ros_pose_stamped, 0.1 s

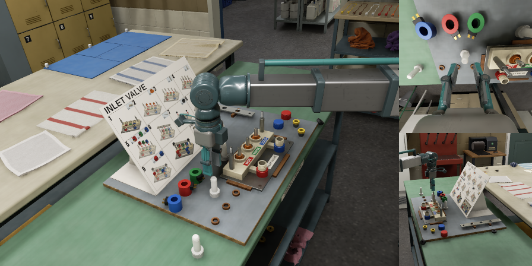R 692 317 122, 0 0 -100, -1 -100 0, 35. Camera 288 939 709, 48 -69 -54, -85 -52 -9
pose: {position: {x: 0.6921, y: 0.3172, z: 0.1218}, orientation: {x: 1.000, y: -0.006, z: 0.000, w: 0.002}}
gripper: {position: 0.0351}

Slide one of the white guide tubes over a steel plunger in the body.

pose: {position: {x: 0.6917, y: 0.3178, z: 0.1163}, orientation: {x: 1.000, y: -0.005, z: 0.001, w: 0.000}}
